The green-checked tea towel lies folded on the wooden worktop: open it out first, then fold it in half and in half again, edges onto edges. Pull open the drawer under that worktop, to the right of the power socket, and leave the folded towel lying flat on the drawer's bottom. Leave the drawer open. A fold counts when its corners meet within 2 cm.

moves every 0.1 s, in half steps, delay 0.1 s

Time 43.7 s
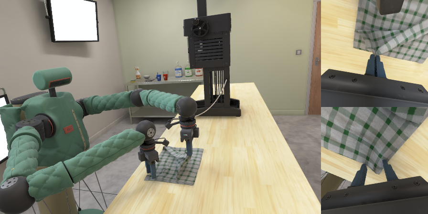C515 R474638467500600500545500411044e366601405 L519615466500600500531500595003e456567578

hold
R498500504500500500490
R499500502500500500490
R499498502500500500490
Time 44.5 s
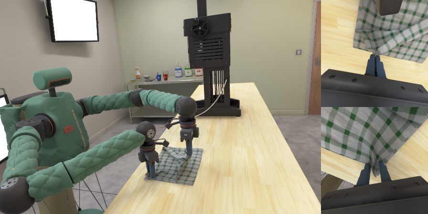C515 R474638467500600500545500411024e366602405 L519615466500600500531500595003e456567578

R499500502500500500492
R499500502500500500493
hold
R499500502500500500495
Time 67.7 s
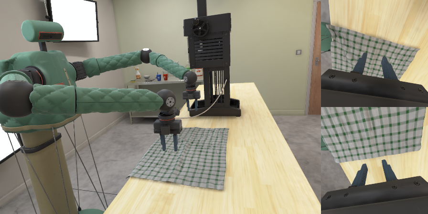C515 R498604459500600500595500469041e381523413 L543604594501600500595499469040e467508691

R488500553498498487500 L486500506501500503500
R479502604495494475503 L476504512501500503495
R472502635494492468500e511506506 L470506518501500503500
R471500632496492469500 L470504518501500503496e502508496
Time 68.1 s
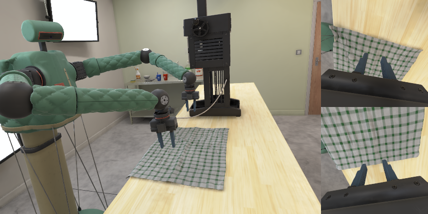C515 R496605472511599498595489471044e380524412 L540605596499600500595501469035e466508692

R472500635497492467500e525516518 L470506518500500504500
R475500634497492467500e532524521 L472502515500500504497
R471506627496492469500e540532528 L472512515
R473502628496492469500e549524535 L473506513503500504497
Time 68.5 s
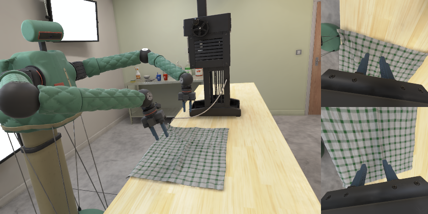C515 R490606499534594496591466477044e382525413 L534607599497600501595503469029e465508696

R472502630496492469500 L470508514
R471498632496492469500 L472502515503500504497
R470498629496494469500 L471504516501500503500
R470502629496494469500e568548563 L469506515500500504496
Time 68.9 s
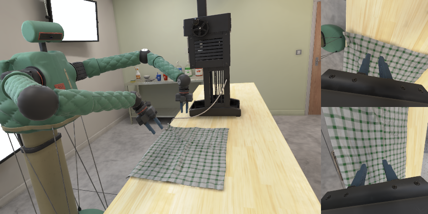C515 R485606526554584496582446483044e392530420 L529608602494600502595506469023e463509699

R474506626496492469500e571546571 L470508514500500504500
R479510625496492469500e572550578 L470508514503500504496
R484522620496492469500e570562586 L470512514503500504500
R491526608497494471500e563560587 L473514513503500504497
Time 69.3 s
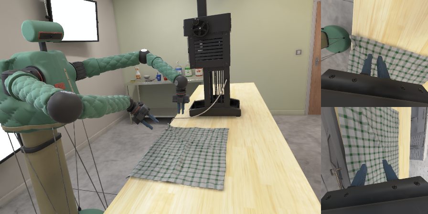C515 R480608553572569497569428489044e406539435 L523611606492600503595509469015e462509703

R495524583498496478500e553534575 L477510508501500503500
R497516557499496486500e558458569 L484506505501500503500
R496512543499496488500e572392583 L486504501
R497510539498498490500e576366601 L486504504
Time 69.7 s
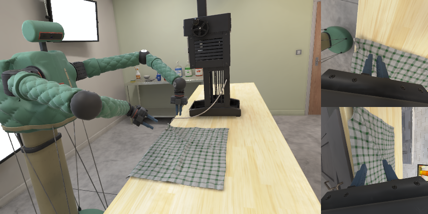C515 R479613569581558498558419492044e418543451 L519614607489599504594511469012e461510705

R497512539497498492500e568374615 L486504506499500502497e507508488
R497512544498498490500e562384632 L486504506501500503500e506512489
R496516550498498487500e557396654 L484506505
R499516554498496487500e547416665 L486504506
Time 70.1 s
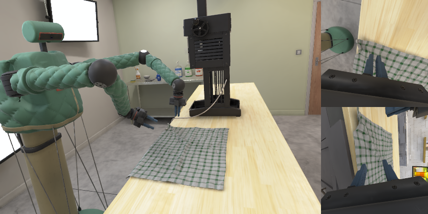C515 R479617579586551499551414494044e433516474 L517615609488599504594513469008e460511706

R498520555498496487500e534446654 L483508507501500503500
R495520565497496485500e527470659 L481510506
R494524576496496482500e522492665 L478510507501500503503
R495528583497496480500e514514663 L477512510501500503492
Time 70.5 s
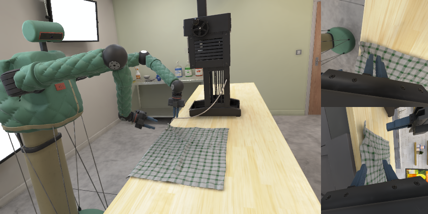C515 R479622592591541501541409497044e441502508 L514618611487599504594514469008e460511707

R495530595497496476500e506534661 L474514511503500504500
R495530595497496476500e498546650 L475514509503500504500
R495520565e496536597 L484508505
R497504519500500496500e499516529 L493498501
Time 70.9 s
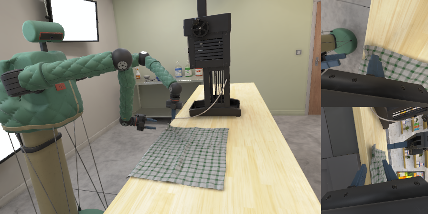C515 R479628611596526503526404501044e442506542 L509621613484599505594517469000e459513709

Re502510496
L497496494
hold
L497498501
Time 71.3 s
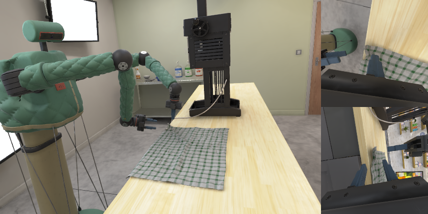C515 R479629612597526503526403500044e441507545 L509621613484599505594517469000e459513709

R496496503
hold
hold
hold
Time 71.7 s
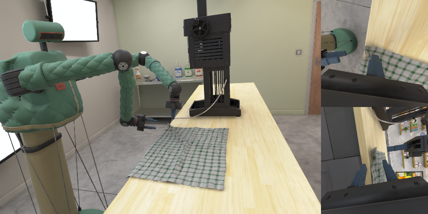C515 R479629612597526503526403500044e441507546 L509622613484599505594517469000e459513709

hold
R497498494 L496496495
R497498492 L497494494
R497496492 L496494491
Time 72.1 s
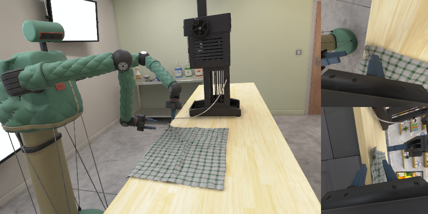C515 R479629611597526503526403500044e442507545 L509621613484599505594517469000e459513709

Re499502506 L497496494
hold
R496498500
R496498498
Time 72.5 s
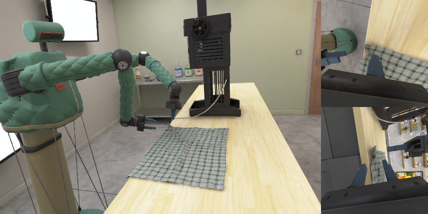C515 R479629611597526503526403500044e441506546 L509621612484599505594517469000e459513708

L496498498500486500510
L496500498502458496507
L496500498504436493505e500504500
L496500495505426494500
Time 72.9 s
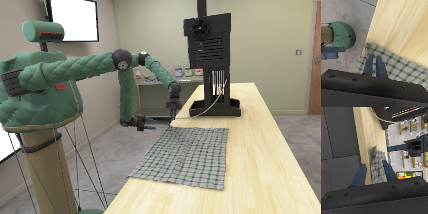C515 R479629611597526503526403500044e441506546 L509622612485599503598516488010e459514709

L497502496505424494500
L496504498505424494503e501504498
L496502498505426491506
L497500496505426491500
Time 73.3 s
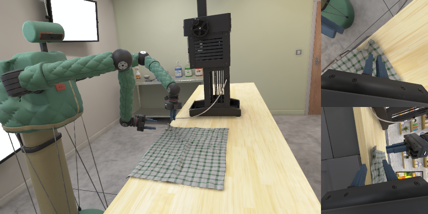C515 R479629611597526503526403500044e441507545 L509623612489599499591511541013e458513711

L497502496504426493503e505506494
L496502498505426494500
L496502498505426494504e507496486
L495506497504426493500
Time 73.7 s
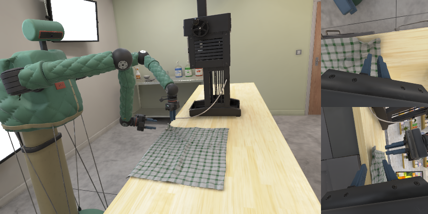C515 R479629611597526503526403500044e441506546 L509624611495600498557504582020e457511712

L497504496504430493500
L494510499503444495500
L487526500504462497500
L481536501502480496500e505544498
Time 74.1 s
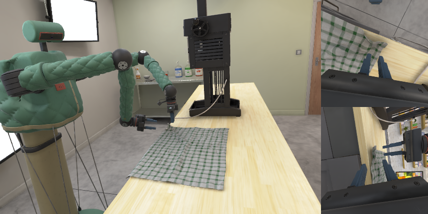C515 R479629611597526503526403500044e441506546 L508627611499600499516501599020e457511711

L478538504501494498500e500554504
L473536508
L472532506
L476522503
